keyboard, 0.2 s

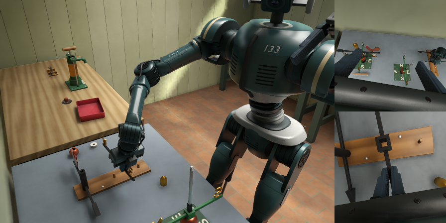R -160 656 728, -22 93 30, 81 1 58, 7. L 268 158 423, -71 63 -33, -39 4 92, 110. Base. Camera 761, 0 50 87, 100 0 0

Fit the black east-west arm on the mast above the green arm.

R> d5 r30 s4 q13 x7
